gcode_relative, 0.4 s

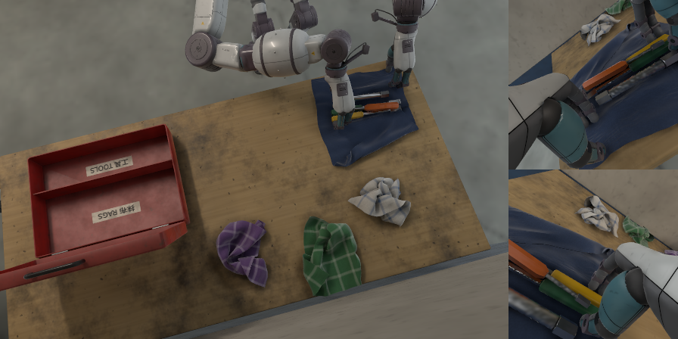R 811 -47 825, -1 -1 -100, 99 -14 0, 45, tips 21 26 153, 30 91 155, 6 91 154. L 732 184 822, 3 -1 -100, -99 12 -3, 37, tips 21 -29 153, 30 -87 155, 6 -87 155. Base. Camera 1279 -448 2020, -29 5 -96, 30 95 -4

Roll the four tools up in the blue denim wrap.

T1 G91 G1 X0.0 Y0.0 Z0.0 A0.0 B0.0 C0.0 S21.3
T1 M100 (thumb) 1.1 17.8 -3.1
T1 M100 (index) 0.0 -12.3 -2.2
T1 M100 (middle) 0.0 -5.2 -1.0
T2 G91 G1 X0.0 Y0.0 Z0.0 A0.0 B0.0 C0.0 S36.9
